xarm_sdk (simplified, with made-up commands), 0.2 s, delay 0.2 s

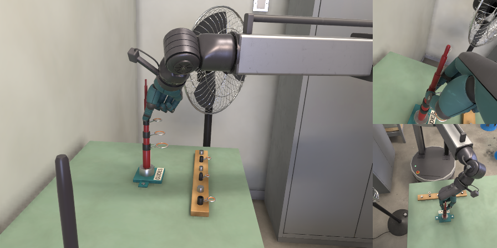R 838 230 171, 41 5 -91, 15 -99 1, 0, tips 18 44 119, 15 65 122, 7 32 70, -8 28 64, -17 31 56. Camera 561 912 404, 24 -92 -32, -96 -26 3
arm.set_servo_cartesian([837.9, 229.7, 170.6, 179.1, -24.2, 8.8])
arm.set_gripper_position(0)
arm.move_thumb(18.4, 44.2, 118.9)
arm.move_index(15.5, 64.9, 122.4)
arm.move_middle(7.0, 32.5, 69.6)
arm.move_ring(-7.7, 28.3, 64.3)
arm.move_little(-16.7, 31.0, 56.3)

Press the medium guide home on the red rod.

arm.set_servo_cartesian([841.4, 231.0, 151.0, 180.2, -23.4, 8.4])
arm.set_gripper_position(4)
arm.move_thumb(17.4, 55.8, 114.8)
arm.move_index(17.7, 49.4, 118.8)
arm.move_middle(6.9, 32.4, 69.3)
arm.move_ring(-7.9, 28.4, 63.2)
arm.move_little(-16.6, 31.1, 57.5)
